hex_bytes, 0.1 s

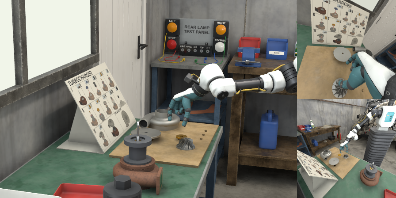R 119 541 1796, -21 97 -16, -66 -2 75, 40, tips 15 9 125, 15 84 125, 6 44 75, -10 40 66, -21 40 59. Base. Camera 655, 0 25 97, 100 -2 0

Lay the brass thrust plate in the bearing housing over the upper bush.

6FE87A8217D883B8A894C800800800800800800800800800800800800800800800800800800
